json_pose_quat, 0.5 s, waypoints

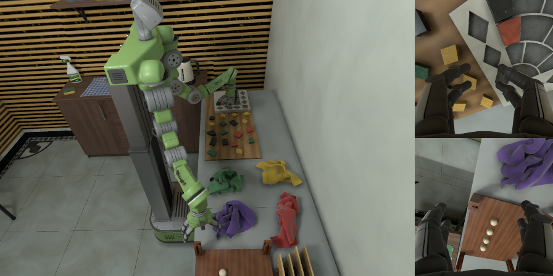R 244 -606 179, 0 0 -100, 96 28 0, 126, tips 18 -74 147, 18 74 147, -18 74 147, -18 -74 147. L 433 415 78, 0 1 -100, 49 87 1, 46, tips 18 31 146, 18 -31 147, -18 -31 147, -18 31 146. Base. Camera 325 -1084 1129, -4 74 -68, 100 0 -6
{"right": {"position": [0.244, -0.606, 0.179], "rotation": [0.002, 0.599, 0.801, 0.000], "gripper": 0.126, "thumb": [0.018, -0.074, 0.147], "index": [0.018, 0.074, 0.147], "middle": [-0.018, 0.074, 0.147], "ring": [-0.018, -0.074, 0.147]}, "left": {"position": [0.433, 0.415, 0.078], "rotation": [0.003, -0.251, -0.968, -0.004], "gripper": 0.046, "thumb": [0.018, 0.031, 0.146], "index": [0.018, -0.031, 0.147], "middle": [-0.018, -0.031, 0.147], "ring": [-0.018, 0.031, 0.146]}, "base": [0.000, 0.000, 0.000]}

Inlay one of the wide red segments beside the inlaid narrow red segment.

{"right": {"rotation": [0.002, 0.599, 0.801, 0.001]}, "left": {"position": [0.501, 0.283, 0.076], "rotation": [0.003, -0.527, -0.850, 0.000]}}
